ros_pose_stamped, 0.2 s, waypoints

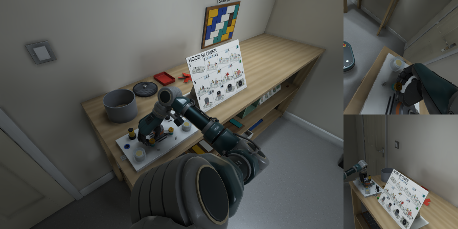R 198 -515 928, -2 -10 -99, 83 56 -7, 21, tips 10 29 123, 24 64 125, 4 64 124, -9 40 59, -21 40 54. Base. Head -83 43. Camera 59 -88 1489, 9 -73 -68, -99 -12 0
pose: {position: {x: 0.1978, y: -0.5152, z: 0.9280}, orientation: {x: 0.468, y: 0.882, z: -0.050, w: 0.015}}
gripper: {position: 0.0206}
thumb: {thumb_x: 0.0098, thumb_y: 0.0286, thumb_z: 0.1228}
index: {index_x: 0.0238, index_y: 0.0644, index_z: 0.1246}
middle: {middle_x: 0.0044, middle_y: 0.0640, middle_z: 0.1238}
ring: {ring_x: -0.0095, ring_y: 0.0401, ring_z: 0.0595}
little: {little_x: -0.0214, little_y: 0.0399, little_z: 0.0539}
base: {forward: 0.0000, left: 0.0000, turn_left: 0.000}
head: {pan: -1.449, tilt: 0.747}

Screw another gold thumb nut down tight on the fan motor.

pose: {position: {x: 0.1979, y: -0.5151, z: 0.9278}, orientation: {x: 0.469, y: 0.882, z: -0.050, w: 0.014}}
gripper: {position: 0.0222}
thumb: {thumb_x: 0.0148, thumb_y: 0.0256, thumb_z: 0.1248}
index: {index_x: 0.0238, index_y: 0.0644, index_z: 0.1256}
middle: {middle_x: 0.0064, middle_y: 0.0640, middle_z: 0.1258}
ring: {ring_x: -0.0104, ring_y: 0.0401, ring_z: 0.0665}
little: {little_x: -0.0214, little_y: 0.0389, little_z: 0.0599}
base: {forward: -0.0002, left: 0.0001, turn_left: -0.001}
head: {pan: -1.448, tilt: 0.747}
